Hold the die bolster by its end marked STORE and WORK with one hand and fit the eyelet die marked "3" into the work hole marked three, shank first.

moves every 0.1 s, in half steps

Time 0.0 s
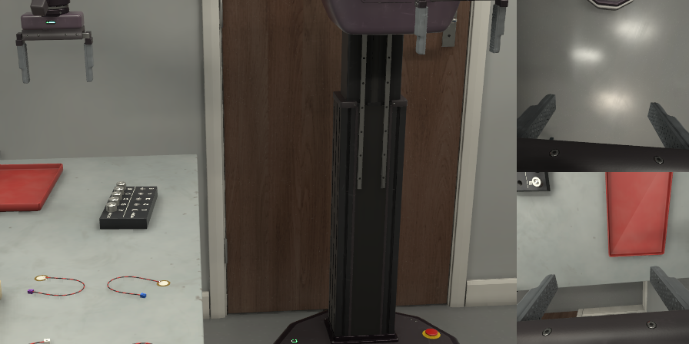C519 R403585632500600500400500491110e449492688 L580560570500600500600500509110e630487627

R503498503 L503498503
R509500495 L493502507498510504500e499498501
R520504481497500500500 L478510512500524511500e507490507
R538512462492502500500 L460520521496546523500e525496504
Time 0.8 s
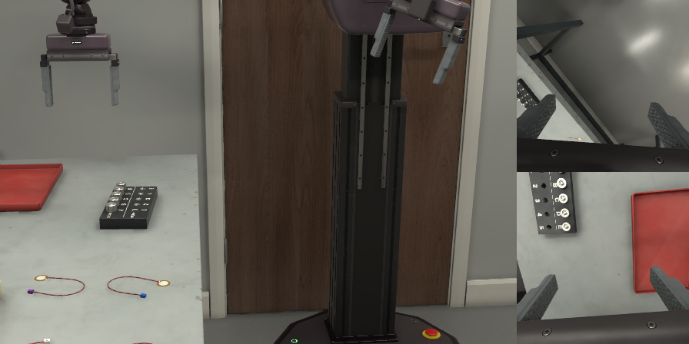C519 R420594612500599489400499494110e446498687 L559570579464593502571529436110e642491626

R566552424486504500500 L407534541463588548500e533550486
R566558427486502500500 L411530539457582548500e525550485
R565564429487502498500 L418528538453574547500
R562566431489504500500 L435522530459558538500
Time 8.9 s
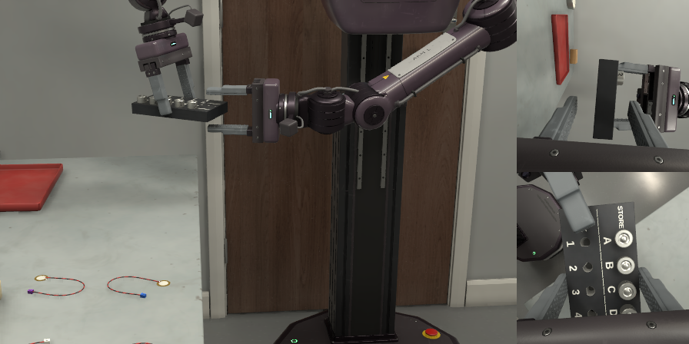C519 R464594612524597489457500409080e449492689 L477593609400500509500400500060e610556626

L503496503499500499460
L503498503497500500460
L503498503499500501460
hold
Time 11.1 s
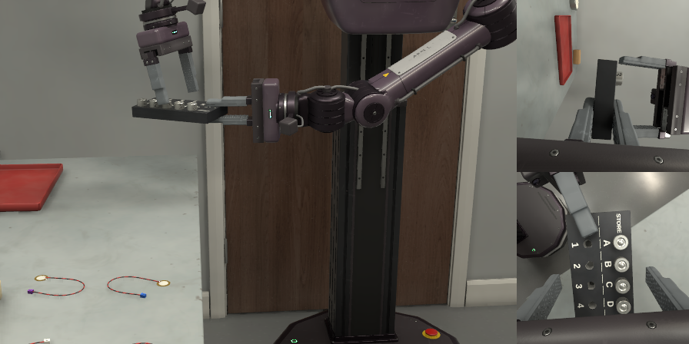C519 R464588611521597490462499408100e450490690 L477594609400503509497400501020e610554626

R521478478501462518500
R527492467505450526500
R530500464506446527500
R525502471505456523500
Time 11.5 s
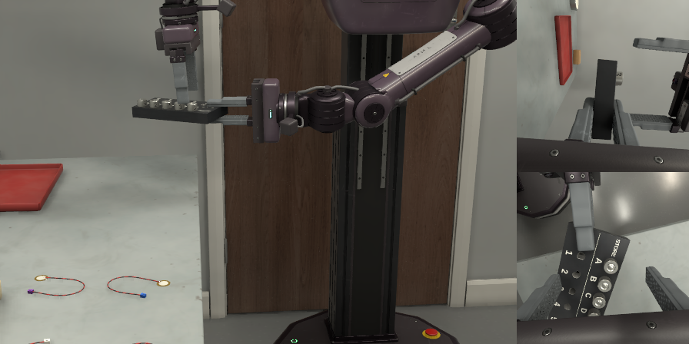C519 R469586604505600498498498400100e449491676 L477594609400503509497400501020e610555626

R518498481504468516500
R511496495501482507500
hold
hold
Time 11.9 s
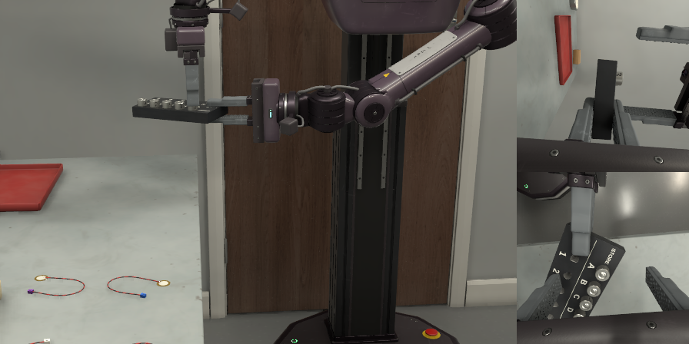C519 R471586602500600500509500400100e451490669 L477594609400503509497400501020e610554625

hold
R501510501499502496460
R501520501497502494460
R501520504497502497460
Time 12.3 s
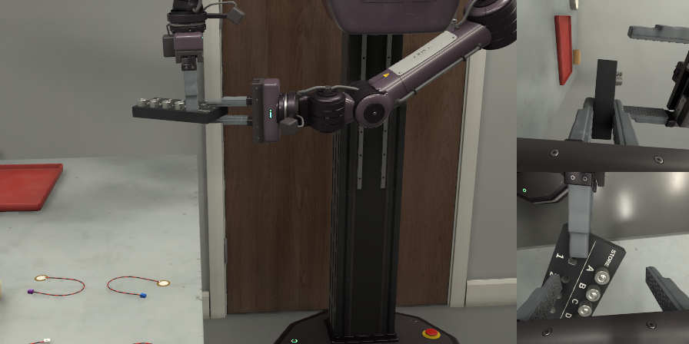C519 R471589602503600499508499400093e450492670 L477594609400503509497400501020e610554626

R503512506
R503504503500500500460
R503500503500500500460
R503498503500500500460
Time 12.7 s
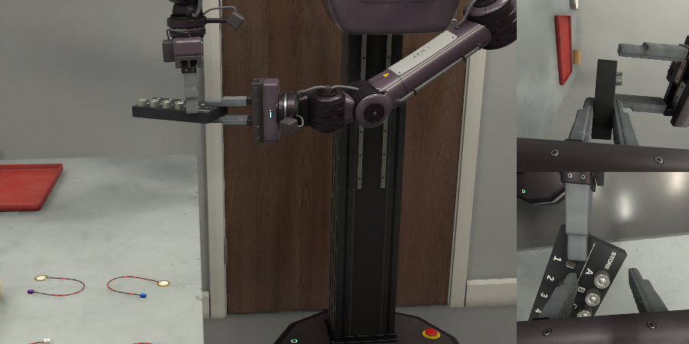C519 R471591602503600499508498400060e449493670 L477594609400503509497400501020e610554626

R503496503500500500460
R501496504500500500460
R501498504499500501460
R501498504499500501470
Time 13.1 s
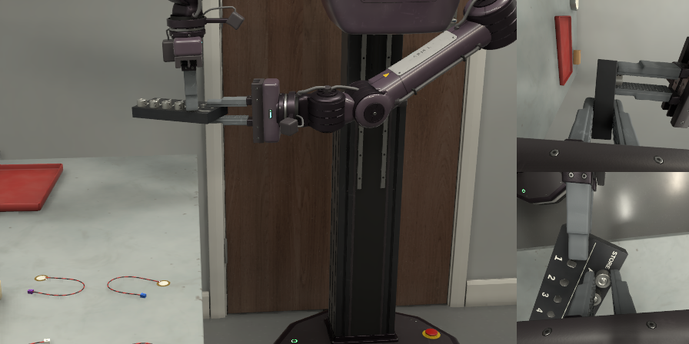C519 R470591602503600499508498400017e449493670 L477594609400503509497400501020e610554626

hold
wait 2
R503492503
R503486503
R503478503 L504492504501500504500
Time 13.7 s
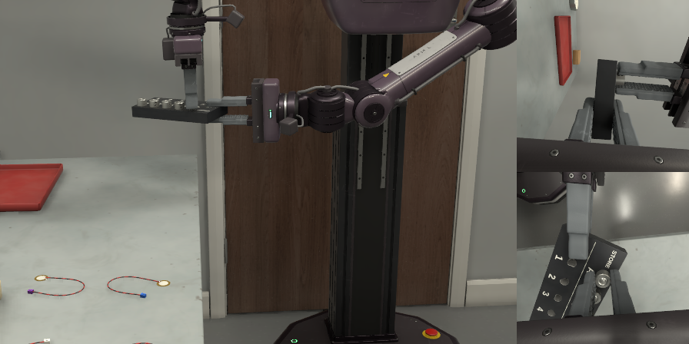C519 R470590602503600499508498400017e449492670 L477594609400502509498400501020e610554626

R501472504
R501470504500496500500
R501472507500488500500
R500478508499468501500 L503494503
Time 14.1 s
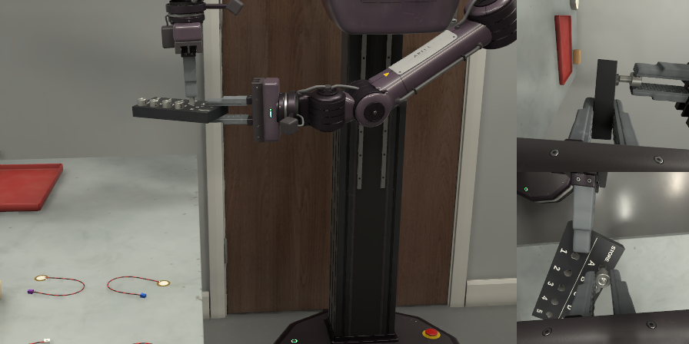C519 R470584602503600499512498401017e450490672 L477594609400503509497400500020e610554625

R497486511497446500500
R497494517497426500500
R495498518496414501500
R495498518497408503500
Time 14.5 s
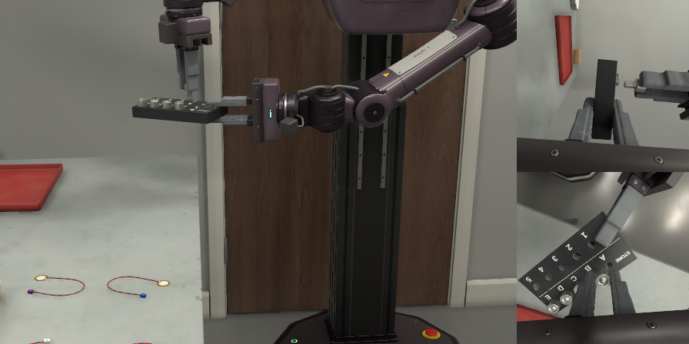C519 R469583605504600498561496421017e452486675 L477594609400503509497400500020e610554625

R495498518497408503500
R495500518497408500500
R495500518497408500500e520474503
R494500520496408501500
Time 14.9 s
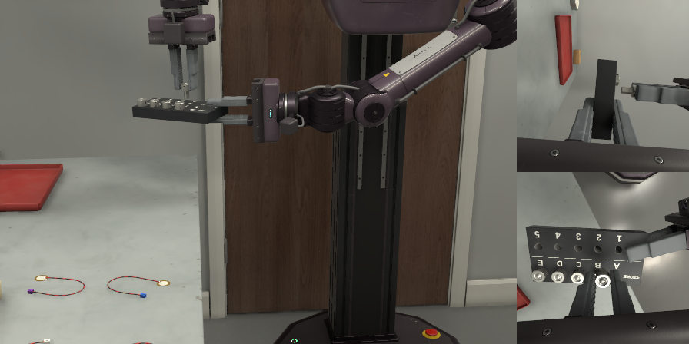C519 R467583608504600499598496479017e456480677 L477594609400503509497400500020e610554625

R495500518496406501500
R495498518496406501500
R495498518497408500500
R495500518497408500500e504494502
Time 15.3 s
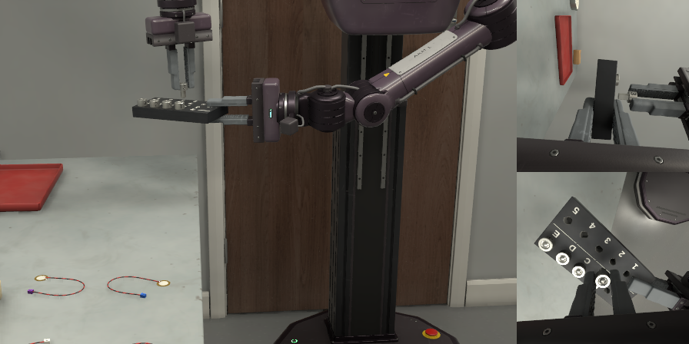C519 R465584611504600498587497548017e460475679 L477594609400503509497400500020e610554625

R495500518497408503500e500498503
R495500518497408503500e494506508
R494500520496408501500e498502507
R495500518497414500500e507492499
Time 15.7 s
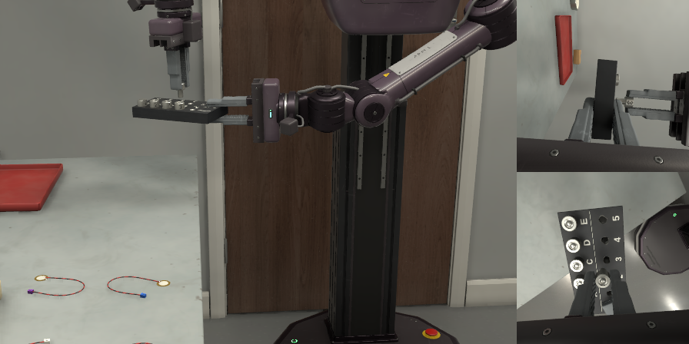C519 R464584615504600498535500594017e460474682 L477594609400503509497400500020e610554625

R495502515499424501500
R500506511499446501500
R501508507499470501500
R501506504499488501500
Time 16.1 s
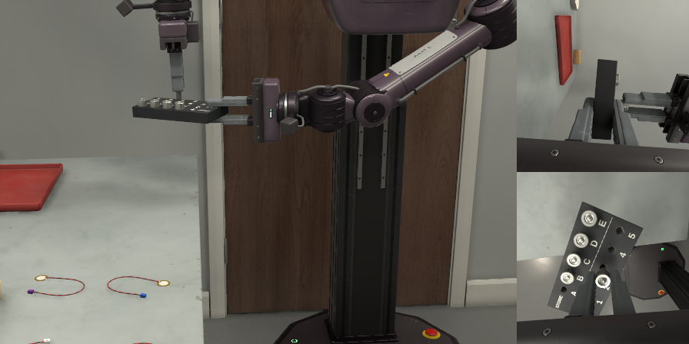C519 R463586617504600499494501600017e462472681 L477594609400503509497400500020e610554625

R503504503
hold
R503498503500500500500
hold
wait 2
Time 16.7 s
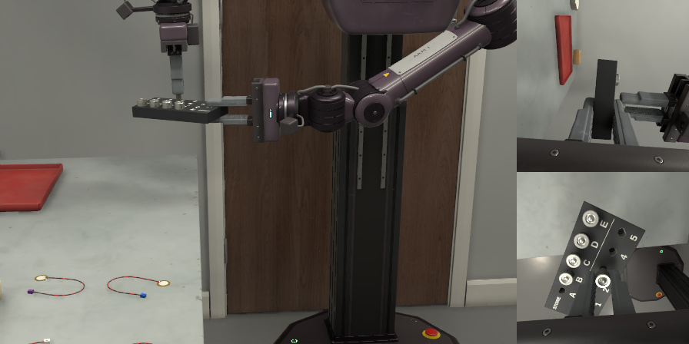C519 R463587617504600499492501600017e462472681 L477594609400503509497400500020e610554625

R501498504500498500500
R501500504
R500500503
R500502503501500499500
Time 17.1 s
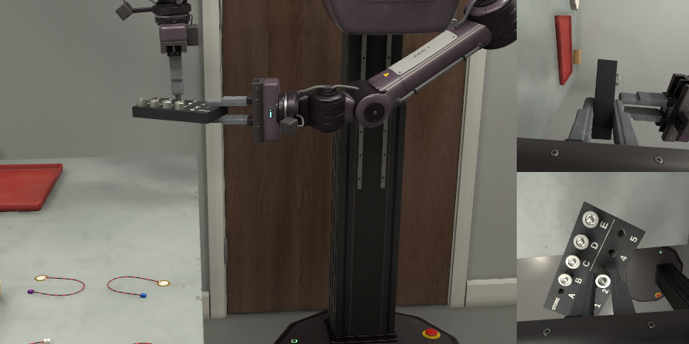C519 R463587617504600499491501600017e462473681 L477594609400503509497400500020e610554625

R503502503
R504506504
R504508504
R504512504
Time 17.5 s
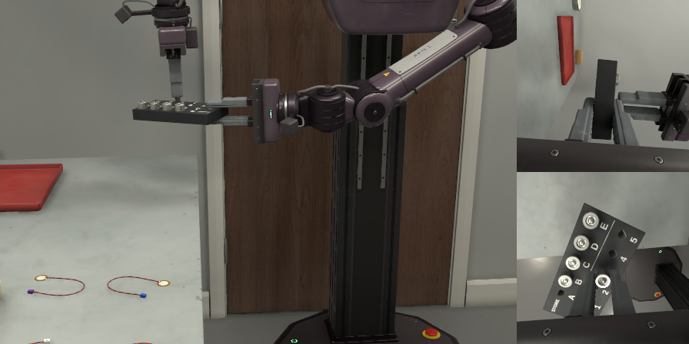C519 R462589617504600500491501600017e461473680 L477595609400504509496400501020e610554625

R504514504
R504512504
R503508503
hold
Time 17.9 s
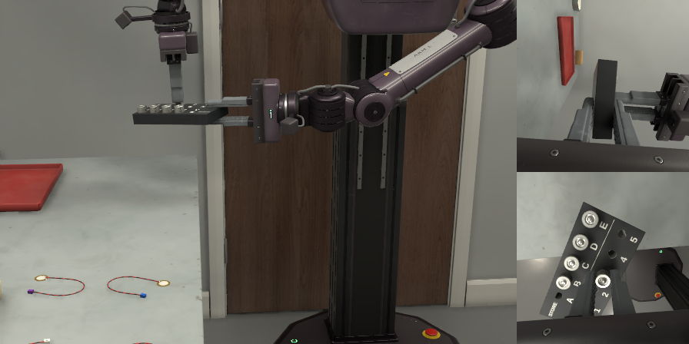C519 R463591617505600500491501600017e460474678 L477595609400504508496400501022e610554625

hold
hold
R504500504499500499500
hold
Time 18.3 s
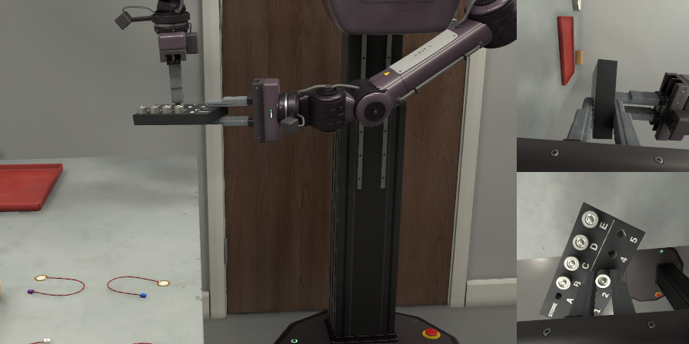C519 R462591617505600499492501600017e460474679 L477594609400504508496400501022e610554625

R503500503497500497500
R503500503497500494500
hold
hold
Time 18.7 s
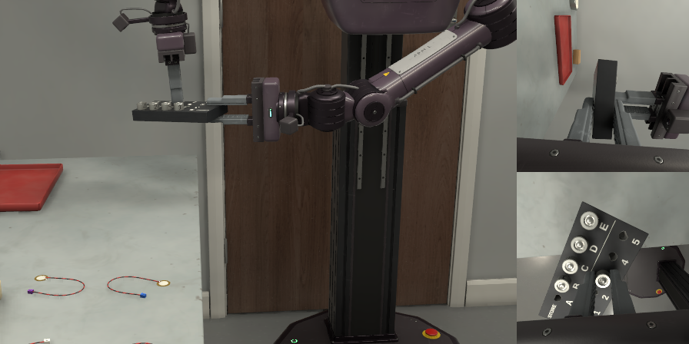C519 R462592617508600498492502600017e460475680 L477594609400503509497400500021e610554625

hold
R504498502499500499500
hold
hold
R503498503
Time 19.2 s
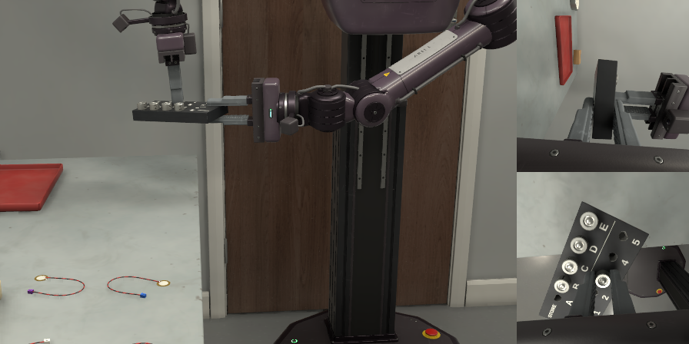C519 R462592617508600498492503600017e459475680 L477594609400503509497400500021e610554625

R503502503
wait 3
R503498503500500500514
hold
hold
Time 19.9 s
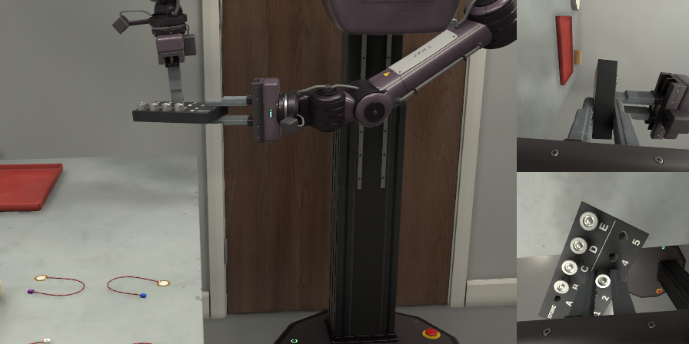C519 R462592617508600498492502600017e459475680 L477594609400503508497400501021e610554625

hold
hold
hold
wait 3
R503496503
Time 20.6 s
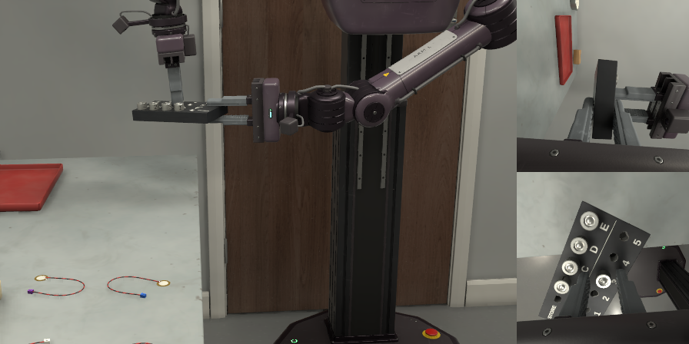C519 R463592617509600498492503600031e459476680 L477594609400503509497400500021e610554625

R503490503
R501478504
R501474504
R501476504
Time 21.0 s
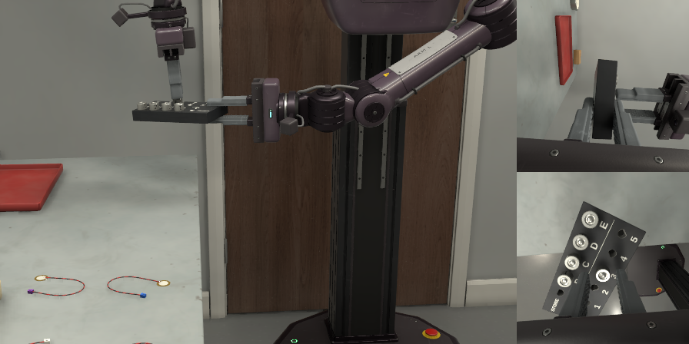C519 R462589617508600498492503600031e461474681 L477594609400503509497400500021e610554625

R501482504
hold
hold
hold
R503498500499504499540
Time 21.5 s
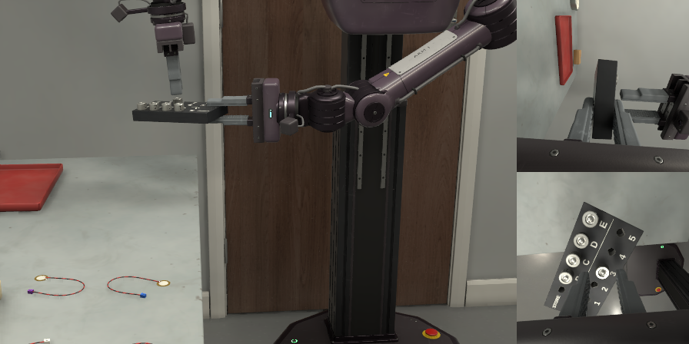C519 R462587617509600498492503600031e461473682 L477594609400503509497400500021e610554625

R504496499499510496540
R504496499497520491540
R504496496498526489540
R504496493498528486540
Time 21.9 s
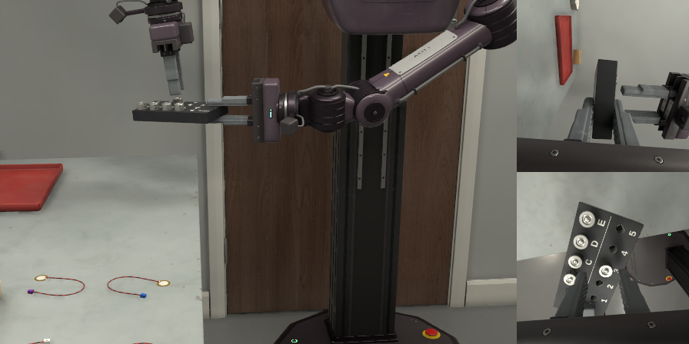C519 R463587616514599495505504600043e459475684 L477594609400503509497400500021e610554625

R504496493499530484540
R504496493499532484540
R506496495501530483538
R506498495501528483500
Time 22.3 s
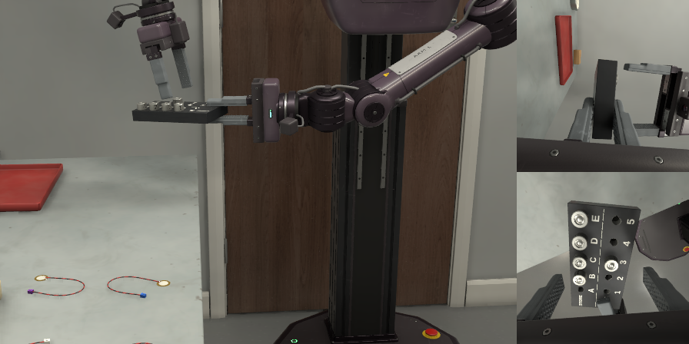C519 R463586614525596491529502596101e456479688 L477594609400503509497400500021e610554625

R504502496500526486500
R504514499500518492500
R503524500500508494500
R501530501
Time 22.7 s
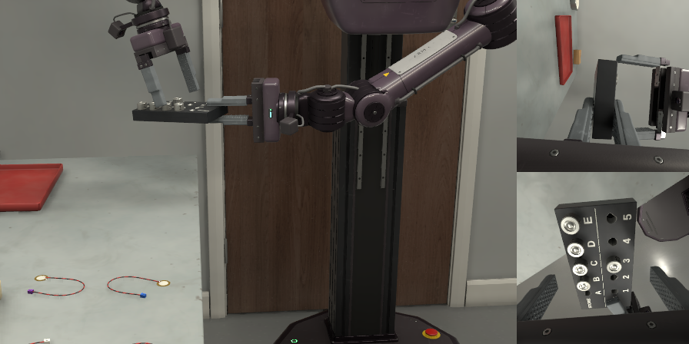C519 R463590613531594487542498591110e453484688 L477594609400503509497400500021e610554625

R503530503
R503522503
R503514503
R503504503499502501500
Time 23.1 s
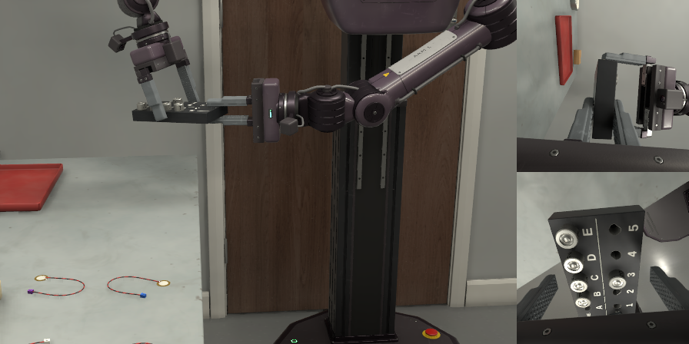C519 R463595612532594487542498591110e452486686 L477594609400503509497400500021e610554625

hold
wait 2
R503498503500500500460
R503498503500500500460
R503498503500500500460
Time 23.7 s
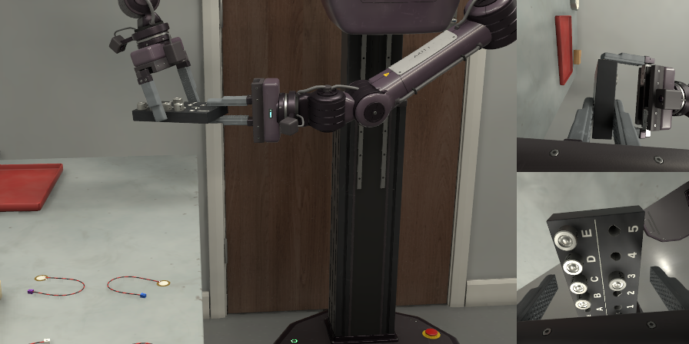C519 R463596612531594487543499590110e452486686 L477594609400503509497400500021e610554625

hold
hold
R503498503500500500460
R501498504500500500460
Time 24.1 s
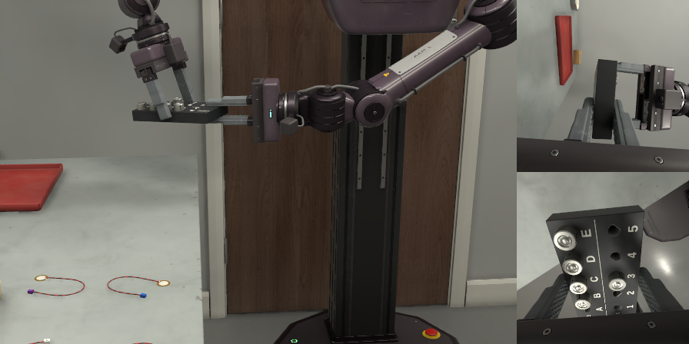C519 R463596612531594487543498590080e452486686 L477594609400503508497400500021e610554625

R501498504500500500490
R503496503499500501490
R503496503499500501490
hold
hold
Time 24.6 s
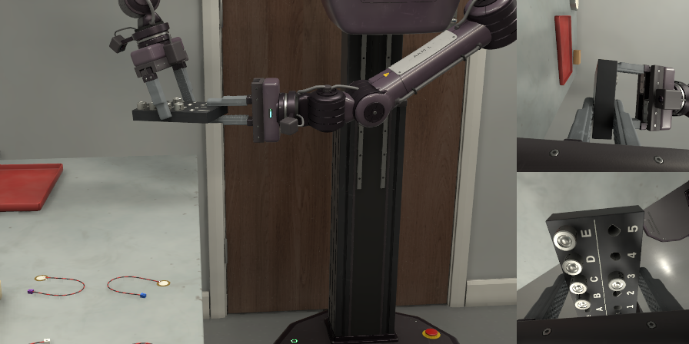C519 R463596612531594487543499590080e452486687 L477594609400503509497400501021e610554625

hold
hold
L503492503501500504539
R503498503
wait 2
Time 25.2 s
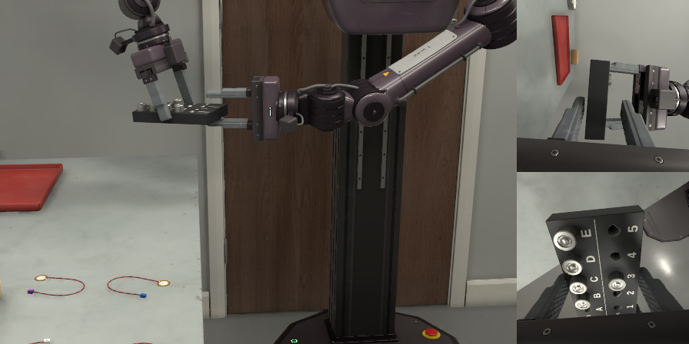C519 R463596613531594487543499590080e452487686 L477593609400502509499400500049e610554625

L504502504500500503500
hold
hold
R503492503500500500500
hold
